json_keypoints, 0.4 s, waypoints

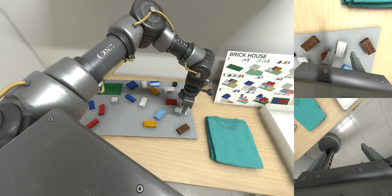R 313 -414 337, 0 0 -100, 0 -100 0, 110. L 548 76 79, 0 0 -100, -98 -20 0, 47. Base. Head 32 51. Camera 115 40 636, 53 33 -78, 53 -85 0
{"right": {"points": [312.7, -414.4, 456.8, 312.7, -349.4, 336.8, 312.7, -479.4, 336.8]}, "left": {"points": [547.7, 76.3, 199.0, 514.7, 69.3, 79.0, 580.6, 82.6, 79.0]}, "base": [0.0, 0.0, 0.000], "head": [0.558, 0.891]}

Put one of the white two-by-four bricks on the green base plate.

{"right": {"points": [312.7, -414.4, 456.5, 312.7, -349.4, 336.5, 312.7, -479.4, 336.5]}, "left": {"points": [551.5, 87.4, 152.7, 518.7, 81.4, 32.6, 584.7, 94.2, 32.7]}, "base": [0.1, 0.0, 0.000]}
